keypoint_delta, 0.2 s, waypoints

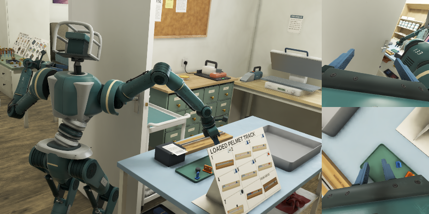R 353 694 1543, 46 88 7, 15 0 -99, 34. L -570 459 1996, 100 7 2, 2 -3 -100, 110. Base. Camera 796, 3 31 95, 100 -8 0

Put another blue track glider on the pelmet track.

R493514454512497488501496487 L500500500 B500500500
